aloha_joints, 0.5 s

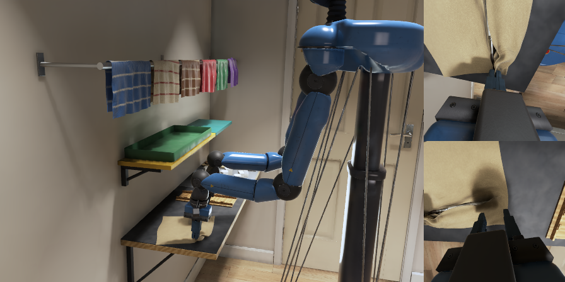R joints -24 10 86 -5 -85 10, 510 -48 827, 21 0 -98, 24 -97 5, 40. L joints -9 6 86 0 -87 -82, 488 156 797, 9 0 -100, -100 1 -9, 2. Torso joints 738. Base. Camera 106 1441 1468, 24 -95 -22, -97 -25 2
[-0.150, 0.105, 1.502, -0.008, -1.522, -1.434, 0.03, -0.414, 0.171, 1.501, -0.087, -1.475, 0.170, 0.43, 0.738, 0.000, 0.000, 0.000]

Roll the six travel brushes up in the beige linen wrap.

[-0.144, 0.198, 1.338, 0.000, -1.522, -1.440, 0.00, -0.414, 0.171, 1.500, -0.086, -1.475, 0.170, 0.43, 0.738, 0.000, 0.000, 0.000]
